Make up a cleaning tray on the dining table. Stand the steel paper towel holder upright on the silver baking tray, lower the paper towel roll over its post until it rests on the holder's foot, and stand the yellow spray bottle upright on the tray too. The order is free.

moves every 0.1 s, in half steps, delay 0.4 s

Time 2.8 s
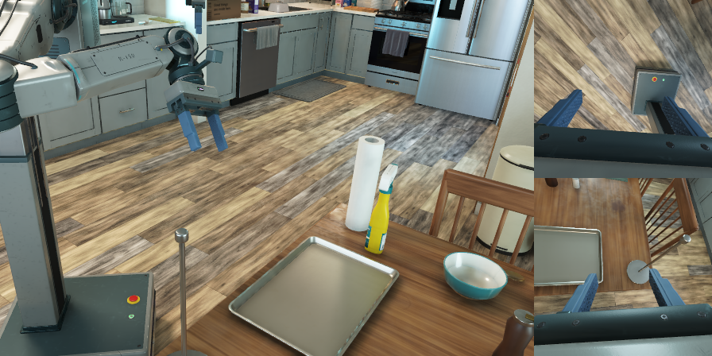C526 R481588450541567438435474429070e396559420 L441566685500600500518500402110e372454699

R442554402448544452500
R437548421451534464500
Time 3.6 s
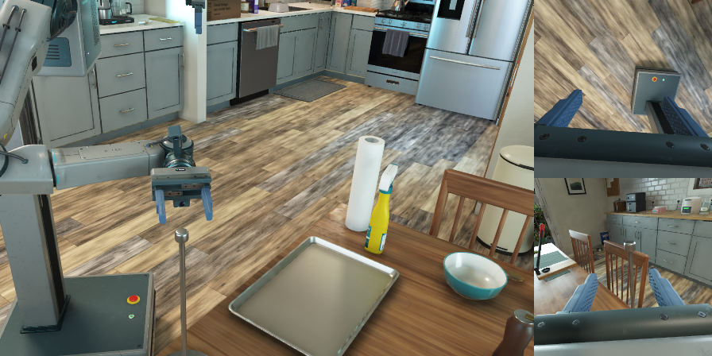C526 R471605420524508403403499476070e377593434 L441566685500600500518500402110e372454698

hold
hold
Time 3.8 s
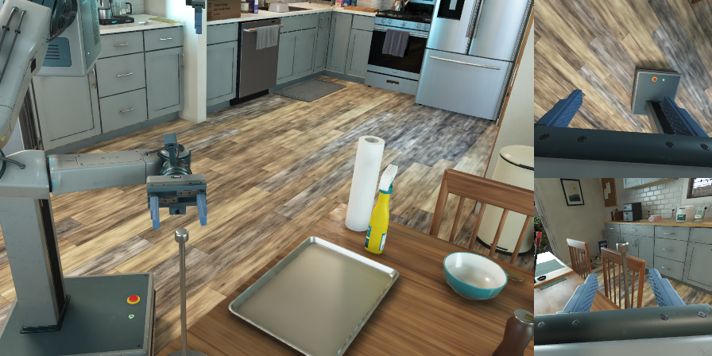C526 R470606419523505403403500477070e376594434 L441566685500600500518500402110e372454698

R501498486
R505500465
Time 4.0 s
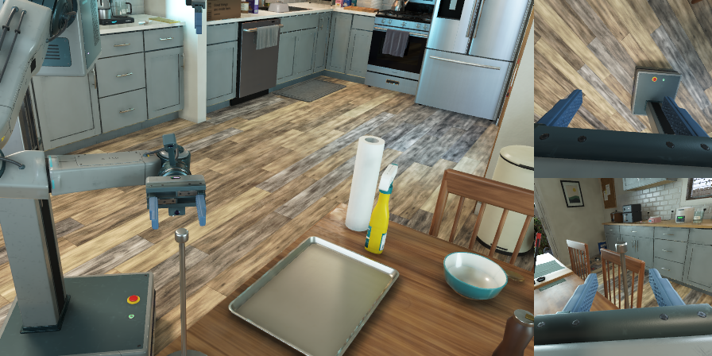C526 R470606419522505403403500478070e376594435 L441566685500600500518500402110e372454698

R511500436
R516502414500500500468
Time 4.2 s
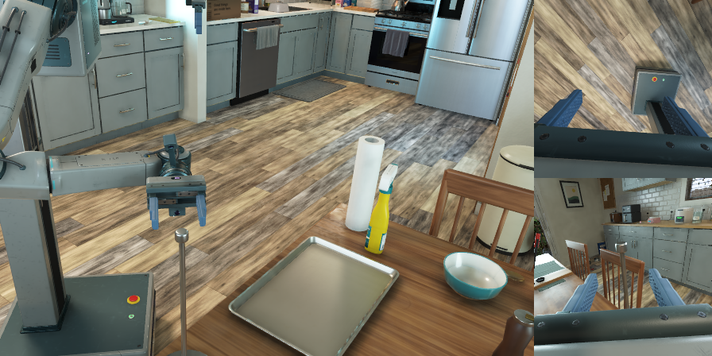C526 R470606419522505403403500478070e376595435 L441566685500600500518500402110e372454698

R517502411
R516502421
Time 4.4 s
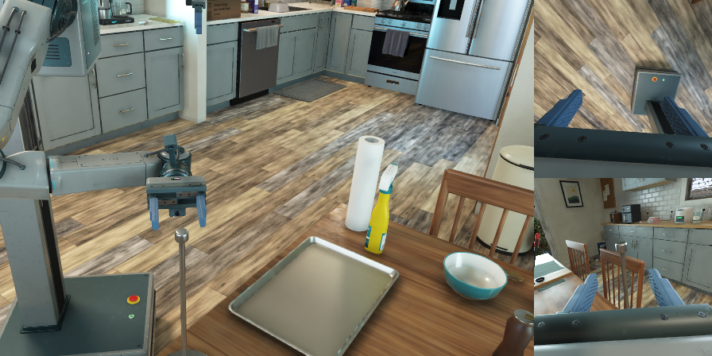C526 R471606417522505403403500478070e376593433 L441566685500600500518500402110e372454698

R511500440
R508498455
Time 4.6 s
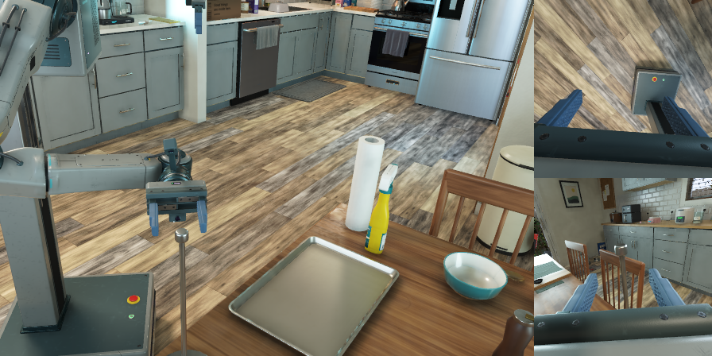C526 R472606410522504403403500478070e377587430 L441566685500600500518500402110e372454698

R504496472
R501496486
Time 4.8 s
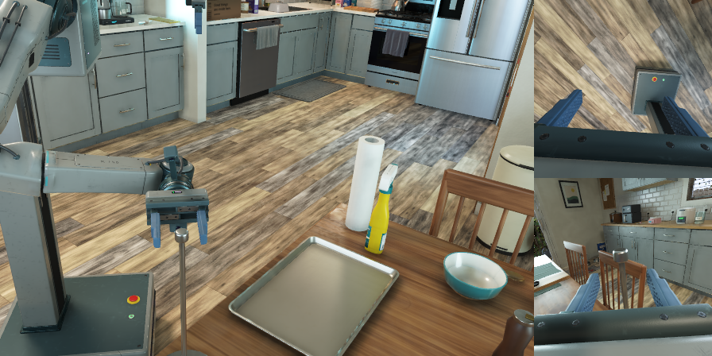C526 R474607403522504403403500478043e379582427 L441566685500600500518500402110e372454698

hold
R497498499500500500462
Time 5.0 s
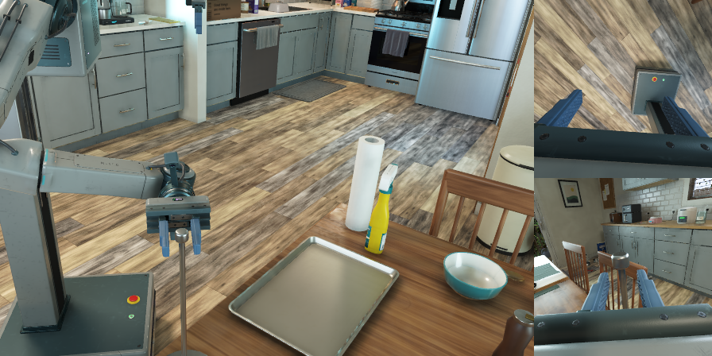C526 R475607399522505403403500478038e379579425 L441566685500600500518500402110e372454698

hold
hold
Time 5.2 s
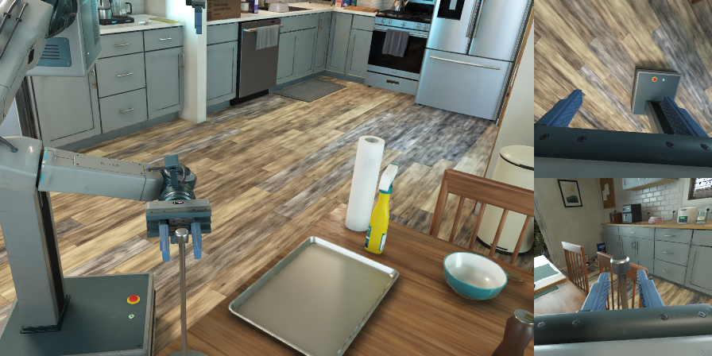C526 R475607397522505403403500478038e380578425 L441566685500600500518500402110e372454698

hold
R497496502
hold
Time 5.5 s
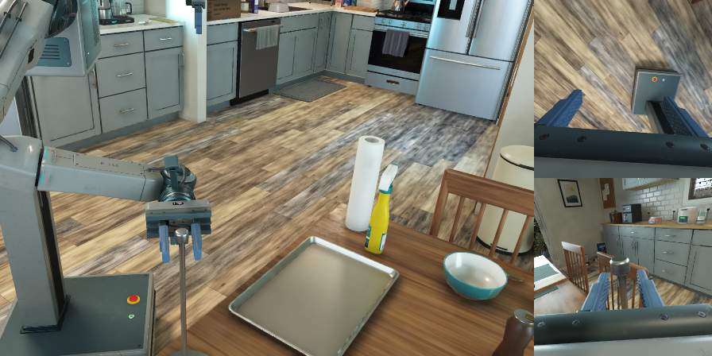C526 R475607396522505403403500478038e380578425 L441566685500600500518500402110e372454698

hold
hold
hold
